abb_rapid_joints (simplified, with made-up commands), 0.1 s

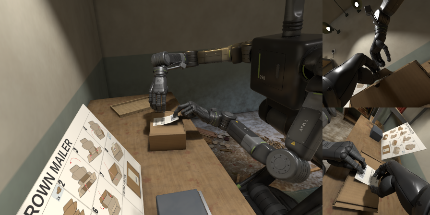R joints 83 41 -74 93 96 -65 -24, 518 -103 929, 0 0 -100, 32 95 0, 26, tips 15 26 124, 21 68 125, 4 67 125, -13 68 122, -27 70 109. L joints 34 14 -78 105 -74 -71 88, 468 -63 898, 93 -14 -34, -34 5 -94, 0, tips 15 -41 124, 23 -52 125, 6 -53 124, -10 -43 56, -22 -42 50. Torso joints 248. Base. Camera 646 714 1277, -13 -91 -39, -98 17 -6
T_ROB_R: MoveAbsJ [83.3,40.7,-73.6,92.5,95.9,-64.7,-23.6], v10, fine, tool0;
T_ROB_R: g_MoveTo 26.2;
T_ROB_R: Set_thumb [15.2,26.0,124.0];
T_ROB_R: Set_index [21.0,67.6,124.9];
T_ROB_R: Set_middle [3.8,67.0,124.8];
T_ROB_R: Set_ring [-12.7,68.1,121.9];
T_ROB_R: Set_little [-27.4,69.8,109.4];
T_ROB_L: MoveAbsJ [33.8,13.6,-78.0,105.4,-74.1,-71.2,87.9], v10, fine, tool0;
T_ROB_L: g_MoveTo 0.0;
T_ROB_L: Set_thumb [14.7,-41.3,124.1];
T_ROB_L: Set_index [23.1,-52.2,125.3];
T_ROB_L: Set_middle [5.7,-53.2,124.4];
T_ROB_L: Set_ring [-10.1,-43.4,55.7];
T_ROB_L: Set_little [-22.1,-41.9,50.4];
Set_torso [247.8];
Set_base [0.0,0.0,0.0];

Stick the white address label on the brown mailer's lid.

T_ROB_R: MoveAbsJ [81.8,37.4,-74.6,91.5,93.0,-62.6,-21.7], v200, fine, tool0;
T_ROB_R: Set_thumb [15.2,26.8,124.5];
T_ROB_R: Set_index [21.0,66.9,125.3];
T_ROB_R: Set_middle [3.7,67.1,124.8];
T_ROB_R: Set_ring [-12.7,68.0,121.9];
T_ROB_R: Set_little [-27.4,69.4,109.4];
T_ROB_L: MoveAbsJ [33.8,13.5,-78.0,105.3,-74.1,-71.1,88.0], v10, fine, tool0;
T_ROB_L: Set_thumb [15.0,-49.3,121.5];
T_ROB_L: Set_index [21.9,-46.5,123.1];
T_ROB_L: Set_middle [5.5,-50.2,122.1];
T_ROB_L: Set_ring [-10.2,-43.6,55.6];
T_ROB_L: Set_little [-21.7,-42.0,50.3];
